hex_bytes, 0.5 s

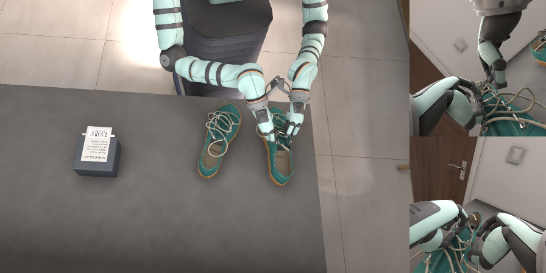R 271 917 398, 47 88 -7, -1 -8 -100, 6, tips 14 26 90, 15 53 92, 5 36 63. L 317 927 397, -13 86 -49, 0 49 87, 0, tips 14 -32 91, 19 -42 92, 6 -38 53. Base. Camera 1014, 6 92 39, 100 -6 0

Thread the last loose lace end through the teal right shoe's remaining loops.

97E7CE82A83A83B7BFEB58008008008008008008008008007507FC74B8B0647782FE37FF81E80B8027E081380080F81C800800800
